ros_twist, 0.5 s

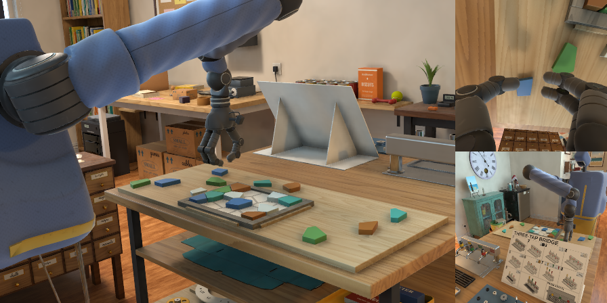R 701 118 899, -2 -1 -100, -98 -20 2, 39, tips 0 -32 158, 15 30 160, -15 30 160. Camera -272 -1322 1341, 55 80 -23, 81 -58 -6

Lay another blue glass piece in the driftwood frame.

twist: {linear: {x: 0.011, y: 0.061, z: -0.033}, angular: {x: 0.00, y: 0.01, z: -0.11}}
gripper: {position: 0.039}
thumb: {thumb_x: 0.000, thumb_y: 0.000, thumb_z: 0.000}
index: {index_x: 0.000, index_y: 0.000, index_z: 0.000}
middle: {middle_x: 0.000, middle_y: 0.000, middle_z: 0.000}
